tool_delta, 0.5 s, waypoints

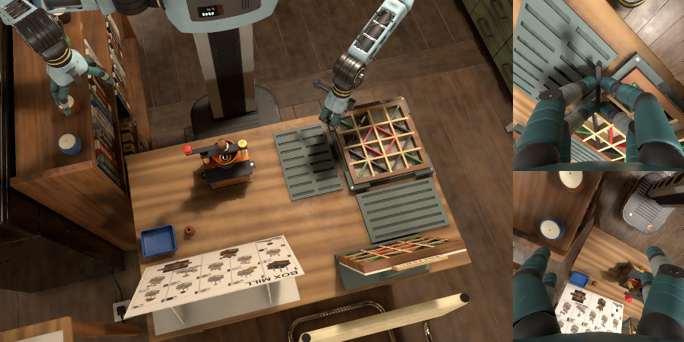R -448 879 558, 0 100 0, 73 0 68, 112, tips 19 -66 131, 19 66 131, -19 66 131, -19 -66 131. L 212 1156 612, -8 98 -20, 59 21 78, 0, tips 19 8 129, 19 -8 130, -19 -8 130, -19 8 130. Base. Camera 1232, -2 93 36, 100 2 0

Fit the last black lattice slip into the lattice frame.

R500499500500499502500r500500500 L398622484482495493500t500474482i500541465m500541465r500460466 B500500500
